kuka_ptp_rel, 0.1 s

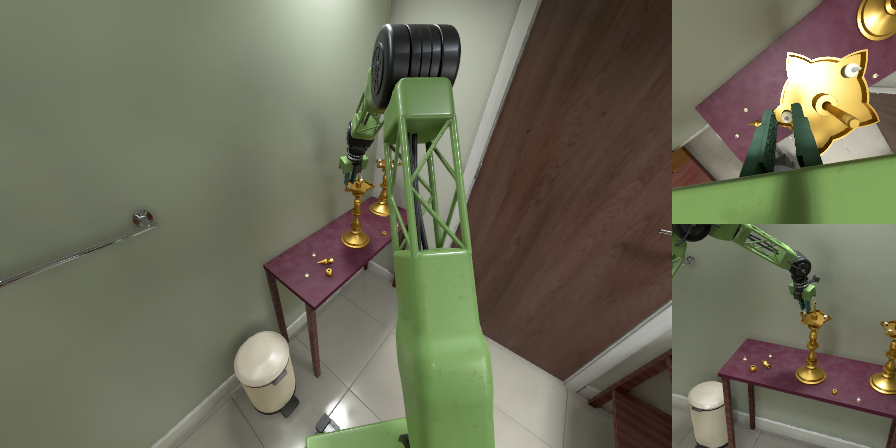R joints 3 35 88 9 41 -27, 971 -19 1038, 28 9 -96, 32 -95 1, 20. Torso joints 566. Base. Head -9 35. Camera 27 182 1504, 81 -12 -58, -15 -99 0

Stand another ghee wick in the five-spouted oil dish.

PTP_REL {A1 -0.51, A2 -0.48, A3 0.37, A4 0.55, A5 -1.08, A6 0.08}
